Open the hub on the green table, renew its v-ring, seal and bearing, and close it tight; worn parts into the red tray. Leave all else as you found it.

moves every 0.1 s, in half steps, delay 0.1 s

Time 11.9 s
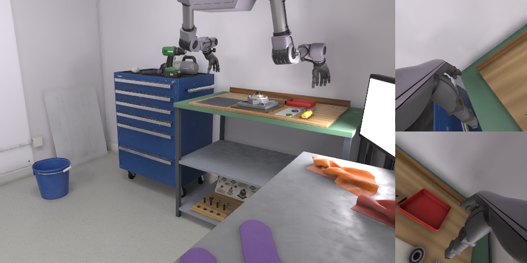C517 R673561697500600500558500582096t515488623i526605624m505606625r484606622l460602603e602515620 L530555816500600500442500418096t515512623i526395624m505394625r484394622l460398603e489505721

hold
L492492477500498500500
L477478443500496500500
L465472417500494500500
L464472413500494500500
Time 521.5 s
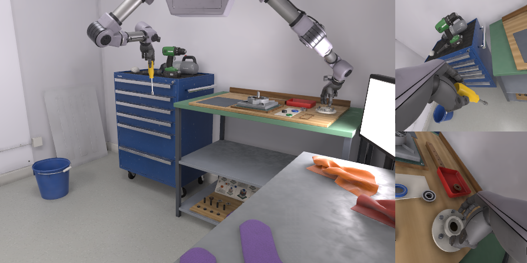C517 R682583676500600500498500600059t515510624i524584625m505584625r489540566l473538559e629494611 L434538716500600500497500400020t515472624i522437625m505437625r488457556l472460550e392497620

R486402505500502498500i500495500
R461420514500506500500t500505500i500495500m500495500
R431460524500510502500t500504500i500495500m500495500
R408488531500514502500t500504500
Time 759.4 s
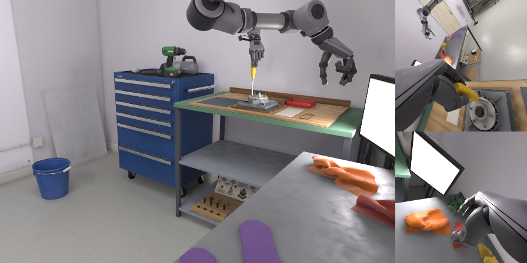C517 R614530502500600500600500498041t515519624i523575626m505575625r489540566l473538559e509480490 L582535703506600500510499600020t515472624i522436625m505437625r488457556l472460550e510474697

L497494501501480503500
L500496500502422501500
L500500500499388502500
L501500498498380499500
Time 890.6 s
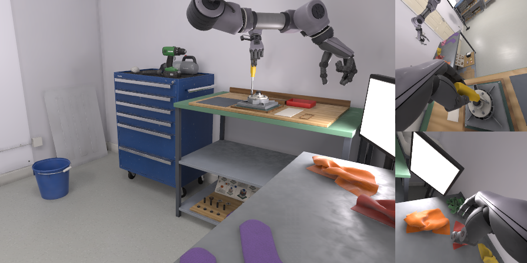C517 R614530502500600500600500498041t515519624i523575626m505575625r489540566l473538559e509480490 L584534713507600501506499600019t515472624i522436625m505438625r488457556l472460550e517471699

L501498498499380497500
L502498496499386497500
L502500495499396497500
L504498495499398497500
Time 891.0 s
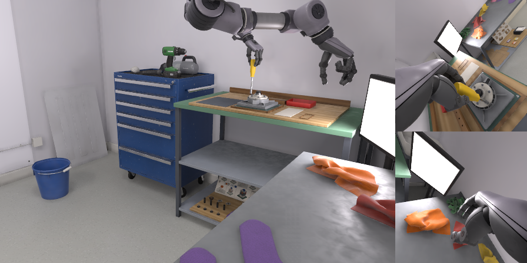C517 R613530502500600500600500498041t515519624i523575626m505575625r489540566l473538559e509480490 L584534714503600506429498571019t515472624i522436625m505438625r488457556l472460550e493464706

L504498495500400496500
L503498497502400496500
L503500497503392499500
L503500499503384499500
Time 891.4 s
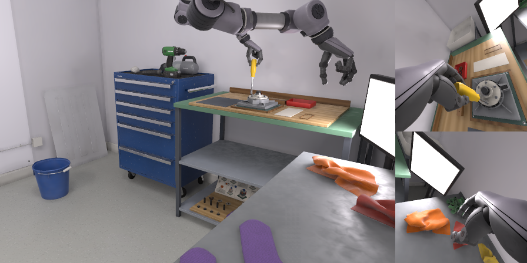C517 R613530502500600500600500498041t515519624i523575626m505575625r489540566l473538559e509480490 L584534713499600507400499504019t515472624i522436625m505438625r488457556l472460550e482470696

L502500501503378499500
L503500503503374499500
L503498503504376502500
L502498501504376502500
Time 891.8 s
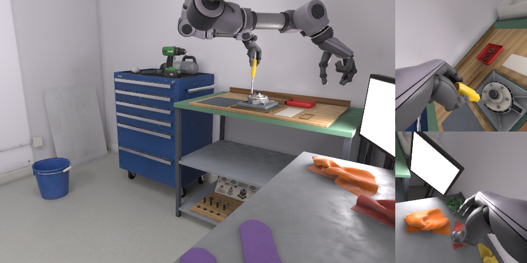C517 R613530502500600500600500498041t515519624i523575626m505575625r489540566l473538559e509480490 L584534713494600503432499427019t515472624i522436625m505438625r488457556l472460550e490486673

L502498501502376501500t504464484
L499500502501376503500
L498498504501376503500
L499496502501388503500
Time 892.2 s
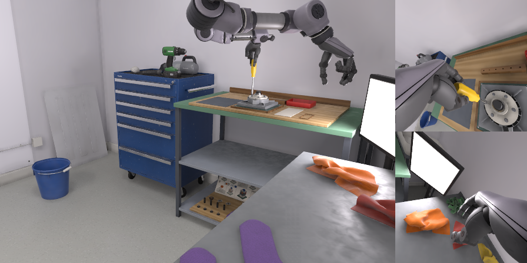C517 R613530502500600500600500498041t515519624i523575626m505575625r489540566l473538559e509480490 L584534714494600497515498401019t514471624i522436625m505438625r488457556l472460550e513490663

L500496500501432503500
L500496500500474504500
L498500499
hold
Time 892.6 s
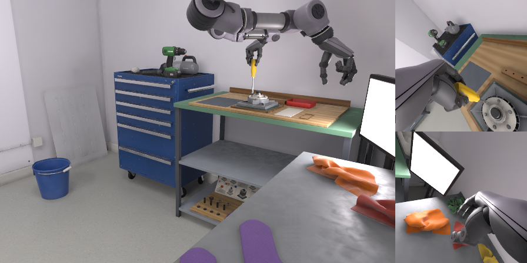C517 R614530502500600500600500498041t515519624i523575626m505575625r489540566l473538559e509480490 L584534714495600495563499422019t514471624i522436625m505438625r488457556l472460550e527487664

hold
hold
L502502501502500501500t507464484
L502504501
L501506498
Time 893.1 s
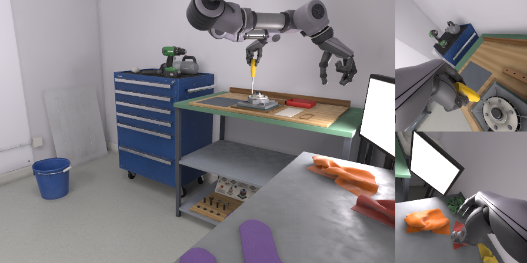C517 R613530502500600500600500498041t515519624i523575626m505575625r489540566l473538559e509480490 L584534714494600495563500422019t514471624i522436625m505438625r488457556l472460550e528487664

L499506497500508500500
L501506498500550500500
L501504498501594498500
L497502497501618498500
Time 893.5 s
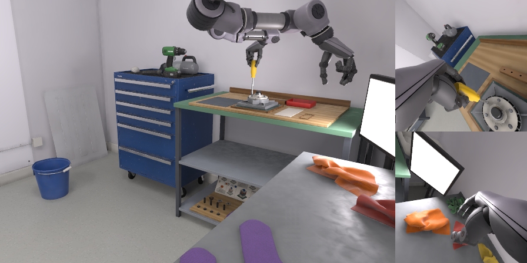C517 R614530502500600500600500498041t515519624i523575626m505575625r489540566l473538559e509480490 L585535714493600496551500414019t515472624i522436625m505438625r488457556l472460550e525488662

L497500497500622500500
L499500497500624500500
L499500497499622497500
L497500497499622497500
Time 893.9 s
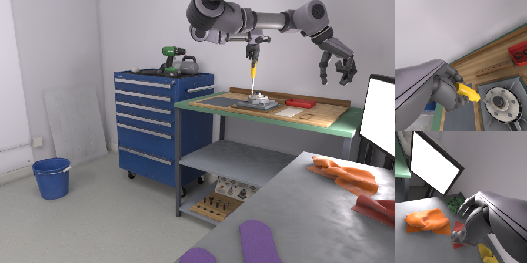C517 R614530502500600500600500498041t515519624i523575626m505575625r489540566l473538559e509480490 L584536713492600503467500406019t515472624i522436625m505438625r488457556l472460550e501490664

L497500497499622497500
L497500497498620499500
L497498497498616499500
L496498498496608498500
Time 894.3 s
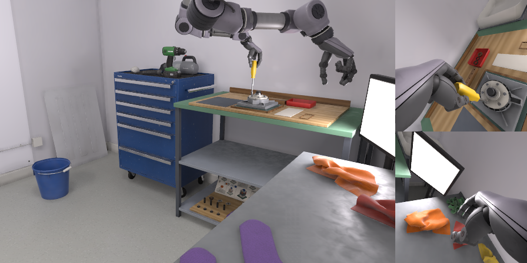C517 R613530502500600500600500498041t515519624i523575626m505575625r489540566l473538559e509480490 L584536713497600508406500467019t515472624i522436625m505438625r488457556l472460550e483479683

L497498501496602498500
L497500503497600501500
L498500504497600501500
L499498502497602501500
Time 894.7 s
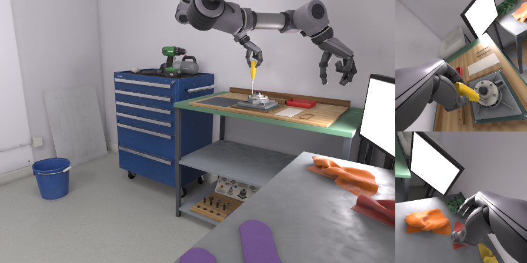C517 R613530502500600500600500498041t515519624i523575626m505575625r489540566l473538559e509480490 L584536713503600508409499541019t515472624i522436625m505438625r488457556l472460550e486466702

L497498501497610501500
L499498502497618501500
L499498502497622501500
L500496500498616504500
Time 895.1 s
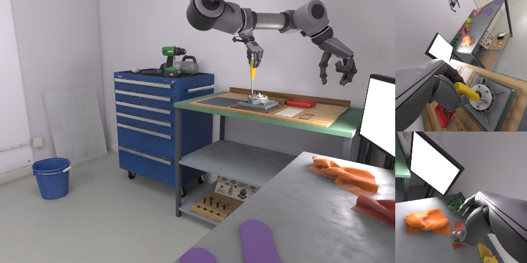C517 R613530502500600500600500498041t515519624i523575626m505575625r489540566l473538559e509480490 L583536713508600504465499594019t515472624i522436625m505438625r488457556l472460550e504468703

L501490498498574504500
L501486498498522504500
L498490504501456503500
L502496501501406503500
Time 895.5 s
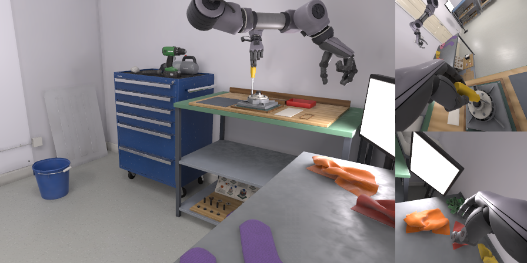C517 R614530502500600500600500498041t515519624i523575626m505575625r489540566l473538559e509480490 L584535713508600498517500598019t515472624i522436625m505438625r488457556l472460550e521471698

L499500497499384502500
L500500496498378499500
L502498496499386497500
L502498496501394498500
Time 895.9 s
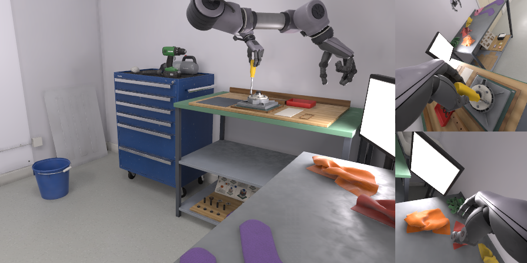C517 R613530502500600500600500498041t515519624i523575626m505575625r489540566l473538559e509480490 L584535713504600505444499583019t515472624i522436625m505438625r488457556l472460550e498466705

L502498496500398496500
L503498497500400496500
L503498497502402496500
L505500498501394498500
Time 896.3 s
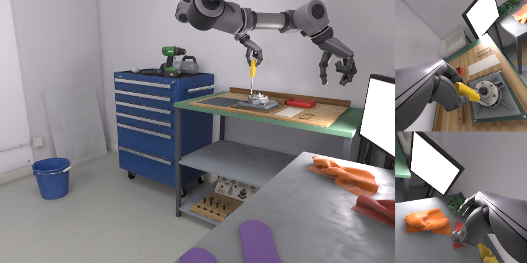C517 R613530502500600500600500498041t515519624i523575626m505575625r489540566l473538559e509480490 L584534713500600506403499523019t515472624i522436625m505438625r488457556l472460550e483467700

L503500499503386499500
L504500502503380499500
L504500502503376499500
L503500503504378502500
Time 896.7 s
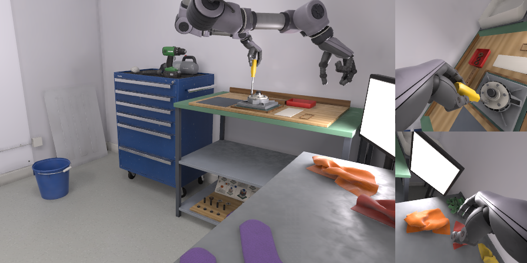C517 R613530502500600500600500498041t515519624i523575626m505575625r489540566l473538559e509480490 L584534713496600505417499445019t515472624i522436625m505438625r488457556l472460550e486482679

L501498503504376502500
L502498501504378502500
L502498501501376503500
L502498501501376503500
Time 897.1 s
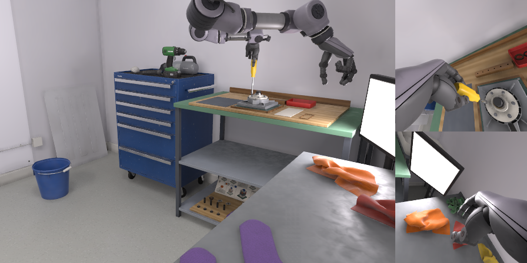C517 R613530502500600500600500498041t515519624i523575626m505575625r489540566l473538559e509480490 L584534714494600500490500400019t515472624i522436625m505438625r488457556l472460550e507490663

L499498502501384503500
L499498502501428503500
L499496502501472503500
hold
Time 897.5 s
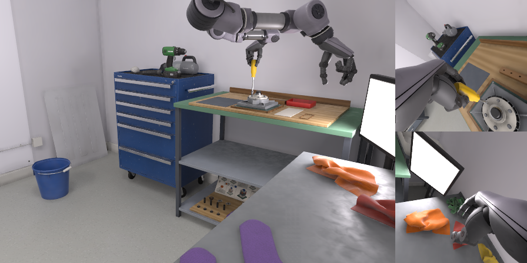C517 R614530502500600500600500498041t515519624i523575626m505575625r489540566l473538559e509480490 L584534714495600496561500421019t515472624i522436625m505438625r488457556l472460550e527487663

hold
hold
L500502500
L498506499
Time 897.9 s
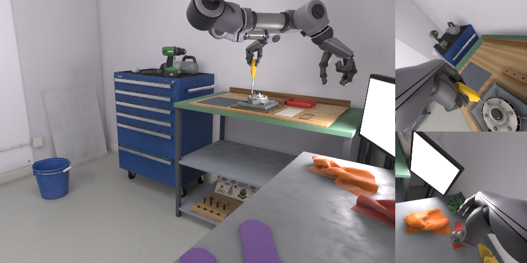C517 R614530502500600500600500498041t515519624i523575626m505575625r489540566l473538559e509480490 L584534714494600496563500422019t515472624i522436625m505438625r488457556l472460550e527487664

L496506498
L496506498498508499500
L501506498498548499500
L501506498500594500500
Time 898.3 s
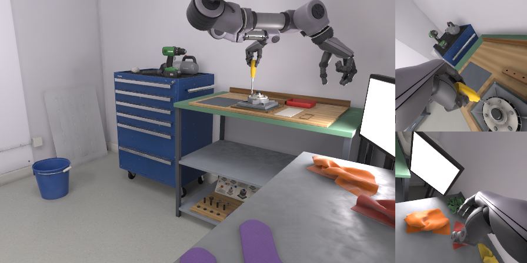C517 R614530502500600500600500498041t515519624i523575626m505575625r489540566l473538559e509480490 L584535714494600496561500421019t515472624i522436625m505438625r488457556l472460550e526487663

L498506495500618500500
L498506495500624500500
L498506495500622500500
L498506495500624500500
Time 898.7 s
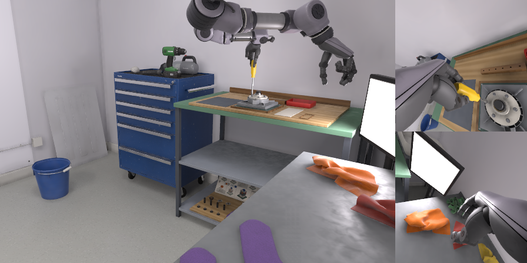C517 R614530502500600500600500498041t515519624i523575626m505575625r489540566l473538559e509480490 L584535714492600501490500401019t515472624i522436625m505438625r488457556l472460550e507490663

L496506494498624499500
L496506494498622499500
L495506496498622499500
L495506498496616498500
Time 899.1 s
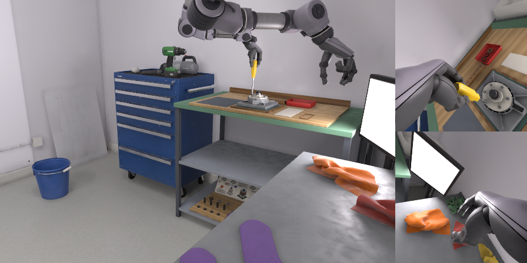C517 R614530502500600500600500498041t515519624i523575626m505575625r489540566l473538559e509480490 L584535713495600507415500447019t515472624i522436625m505438625r488457556l472460550e486483678

L494506499496608498500
L493506501497602501500
L494506499497598501500
L495506502497600501500
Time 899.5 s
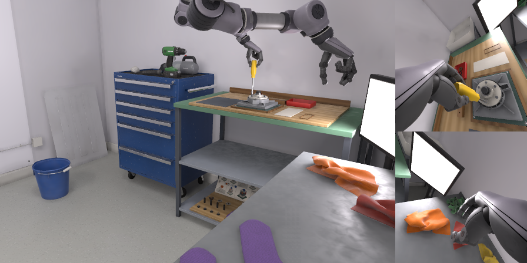C517 R614531502500600500600500498041t515519624i523575626m505575625r489540566l473538559e509480490 L584535713501600508403499524019t515472624i522436625m505438625r488457556l472460550e484468699

L495506502497602501500
L496506500497610501500
L496506500497620501500
L497506501498622504500
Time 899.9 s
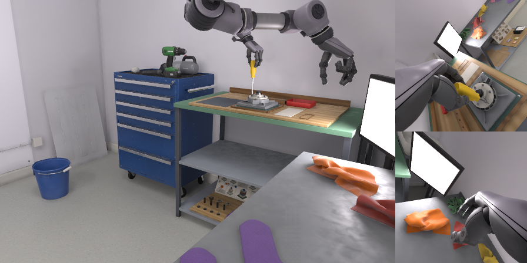C517 R614530502500600500600500498041t515519624i523575626m505575625r489540566l473538559e509480490 L584535713507600505446499584019t515472624i522436625m505438625r488457556l472460550e498466705

L497504501498612504500
L498504499498572504500
L499504497498528504500
L496504498501506503500
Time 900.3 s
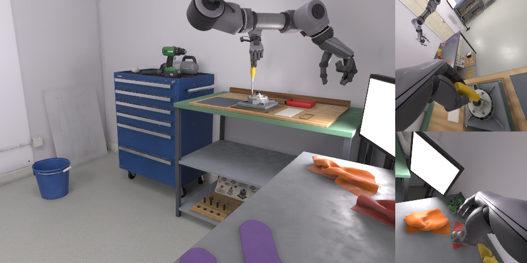C517 R614530502500600500600500498041t515519624i523575626m505575625r489540566l473538559e509480490 L584535713508600498517500598019t515472624i522436625m505438625r488457556l472460550e521471697

hold
L498504499
L500502500
L498490499
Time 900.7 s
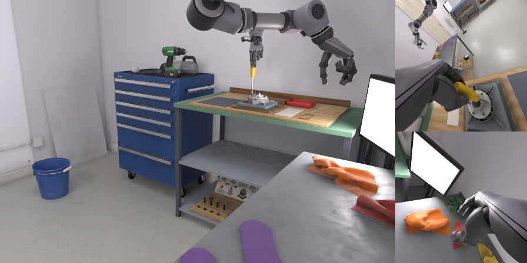C517 R614530502500600500600500498041t515519624i523575626m505575625r489540566l473538559e509480490 L584535713508600498520500598019t515472624i522436625m505438625r488457556l472460550e522471697

L498478499500492500500
L495480498500454500500
L491492491500412500500
L485500485500392500500
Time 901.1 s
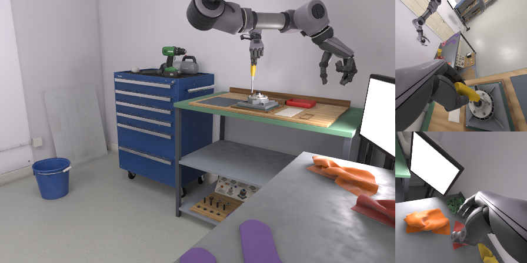C517 R614530502500600500600500498041t515519624i523575626m505575625r489540566l473538559e509480490 L584532713508600500506499600019t515472624i522436625m505438625r488457556l472460550e516470700

L488500482500390500500
L494498480499392497500
L496500479499398497500
L498500479499402497500
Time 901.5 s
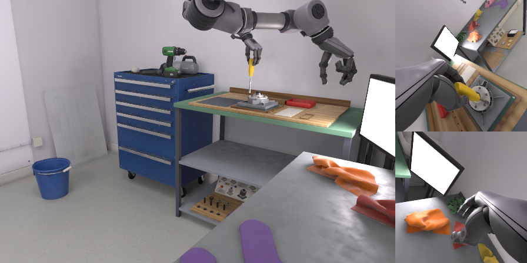C517 R613530502500600500600500498041t515519624i523575626m505575625r489540566l473538559e509480490 L581533710504600506434498575019t515472624i522436625m505438625r488457556l472460550e490462707

L503498479500402496500
L505498480500402496500
L506498481502396496500
L508500482503390499500
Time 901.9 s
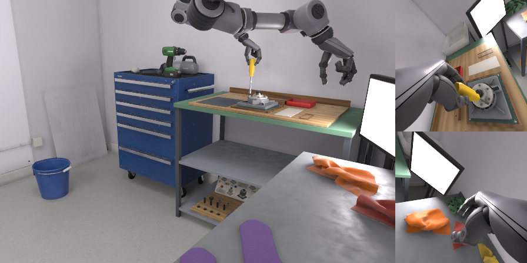C517 R613530502500600500600500498041t515519624i523575626m505575625r489540566l473538559e509480490 L581532706500600506401499512019t515472624i522436625m505438625r488457556l472460550e478469696

L512500483503386499500
L512502488503388499500
L506510496504388502500
L503514499504406502500
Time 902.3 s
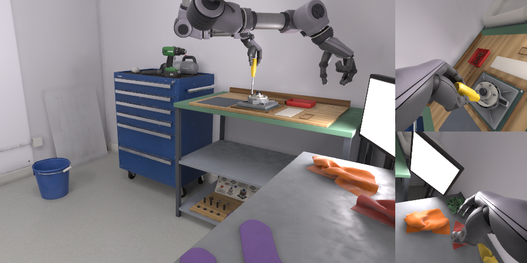C517 R614530502500600500600500498041t515519624i523575626m505575625r489540566l473538559e509480490 L582533703496600504422499437019t515472624i522436625m505438625r488457556l472460550e486487667

L503508499502450501500
L500502500502486501500
hold
hold
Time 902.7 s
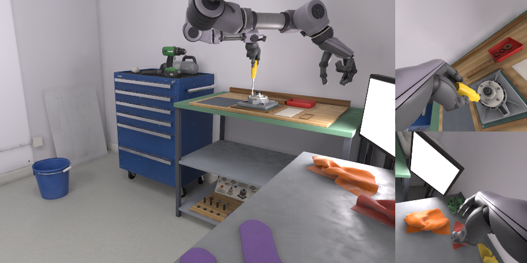C517 R613530502500600500600500498041t515519624i523575626m505575625r489540566l473538559e509480490 L583534703494600503455500411019t515472624i522436625m505438625r488457556l472460550e496491656

hold
hold
L466502502499500482500
L437506503499500467500
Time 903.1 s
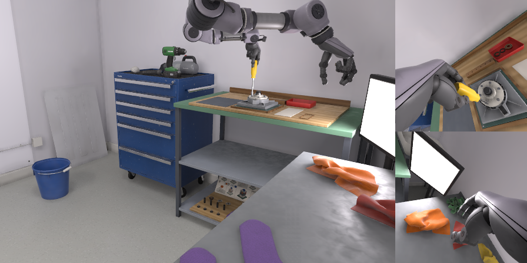C517 R614530502500600500600500498041t515519624i523575626m505575625r489540566l473538559e509480490 L583534703495600503455501410019t515472624i522436625m505438625r488457556l472460550e496491656

L443510501499500473500t504464484
L481508498499504488500
L504504500503526497500
L503504499509548500500
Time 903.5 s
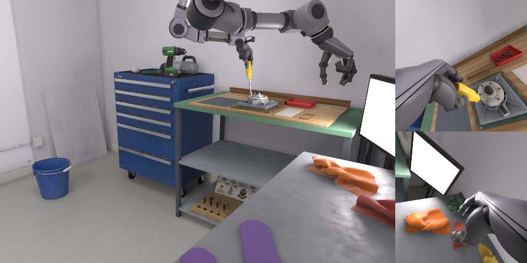C517 R614530502500600500600500498041t515519624i523575626m505575625r489540566l473538559e509480490 L575536703511599503453507412019t513471624i522436625m505438625r488457556l472460550e479487659

L499504497511560500500
L502504496511564500500
L503504499509564500500t508464484
L504504500509562500500
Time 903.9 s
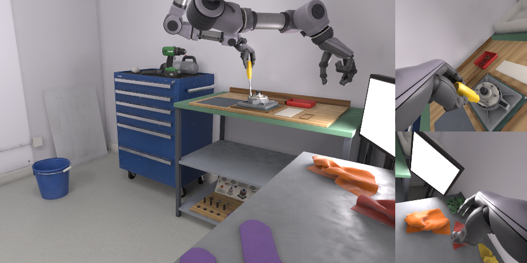C517 R613530502500600500600500498041t515519624i523575626m505575625r489540566l473538559e509480490 L575536702512599506420513441019t512471624i522436625m505438625r488457556l472460550e471482668

L516504498507560508500
L528502497507556519500
L538502497505558522500
L534504498504558521500
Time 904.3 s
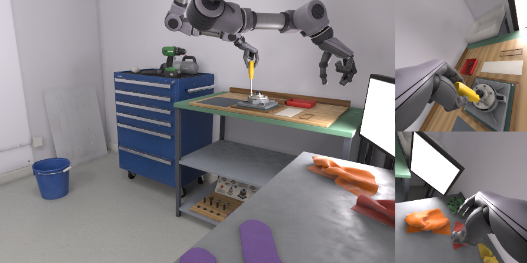C517 R614530502500600500600500498041t515519624i523575626m505575625r489540566l473538559e509480490 L580536702507600507402508480019t513471624i522436625m505438625r488457556l472460550e472477679

L518504499502558514500
L505504498501554507500
L496506500499536502500
hold
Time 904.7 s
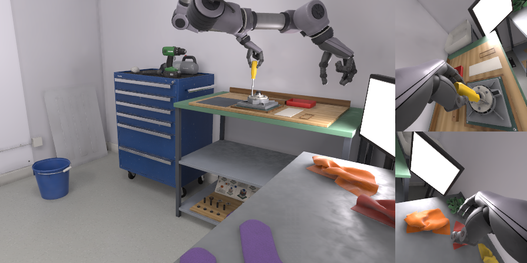C517 R614531502500600500600500498041t515519624i523575626m505575625r489540566l473538559e509480490 L583535702501600508402500519019t514471624i522436625m505438625r488457556l472460550e480475689

hold
hold
hold
L496500500
L496494498499492502500
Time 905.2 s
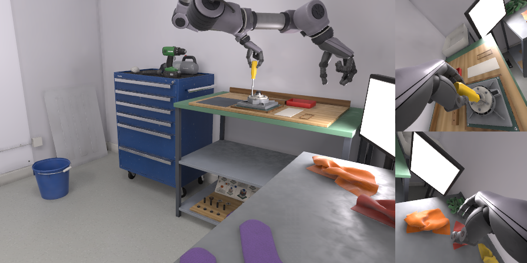C517 R614530502500600500600500498041t515519624i523575626m505575625r489540566l473538559e509480490 L583535702502600508402500522019t514471624i522436625m505438625r488457556l472460550e480473691

L500494500499454502500
L504496502500412500500
L502500501500388500500t508464484
L503500503502380501500
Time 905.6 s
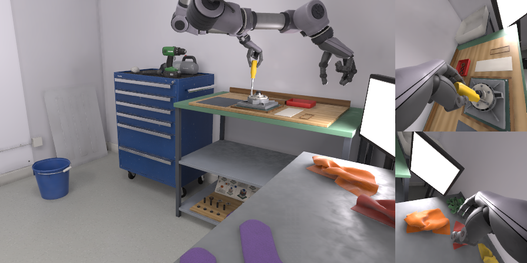C517 R613530502500600500600500498041t515519624i523575626m505575625r489540566l473538559e509480490 L582535702498600506402499480019t514471624i522436625m505438625r488457556l472460550e479478683

L503498503502378501500
L502498501504384502500
L502498501504420502500
L503498499
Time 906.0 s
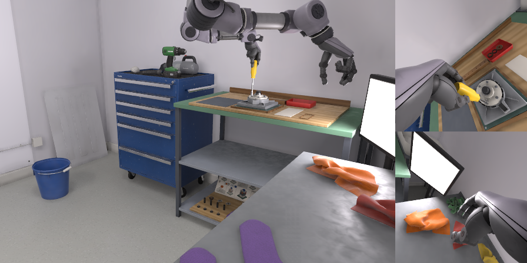C517 R614530502500600500600500498041t515519624i523575626m505575625r489540566l473538559e509480490 L583535703494600502450499414019t516472624i522436625m505439625r488457556l472460550e492490659

L499500502502494501500
hold
hold
L500498500
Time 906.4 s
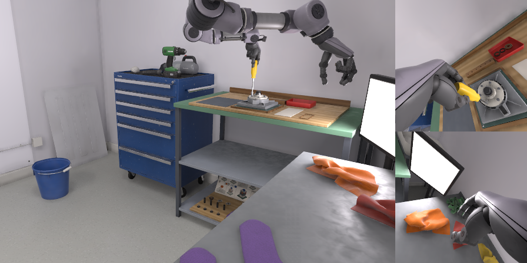C517 R614530502500600500600500498041t515519624i523575626m505575625r489540566l473538559e509480490 L583535703493600503455500411019t516472624i522436625m505439625r488457556l472460550e496491656

L502500496504500502500
L520504476515500511500
L538508454526500520500
L535508456519500515500t504464484
L513510482507502508500
